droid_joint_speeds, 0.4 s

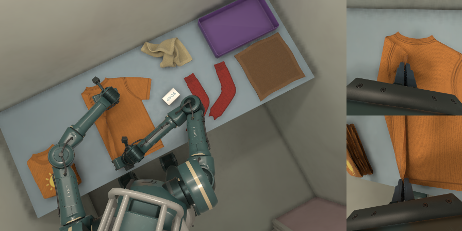R joints 65 25 -100 127 50 -55 108, 250 68 839, -1 56 -83, 0 -83 -56, 4. L joints 87 -6 -112 56 -105 79 -116, 573 1 850, 30 30 -90, -1 -95 -32, 3. Torso joints 382. Base. Camera 199 -188 2061, 12 -6 -99, -45 -89 0

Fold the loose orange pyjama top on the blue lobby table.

[-0.08, 0.10, -0.02, 0.00, -0.08, 0.16, -0.07, 0.96, -0.12, -0.19, -0.06, -0.27, -0.04, -0.01, -0.03, 0.96, 0.000, 0.000, 0.000, 0.000]
